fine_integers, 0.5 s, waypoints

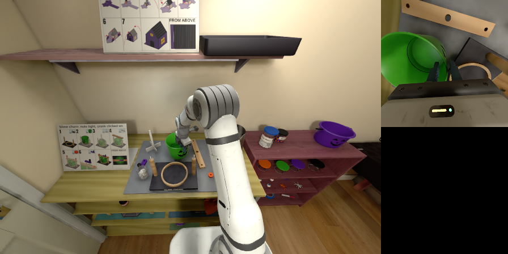R 580 170 114, 8 4 -100, -86 -50 -9, 26. Base. Camera 10 146 728, 79 -3 -61, -4 -100 0
57951,17037,11372,-26583,15261,-691,2627,0,0,0

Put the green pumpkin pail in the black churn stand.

58003,17031,11453,-26517,15378,-697,2030,34,0,0
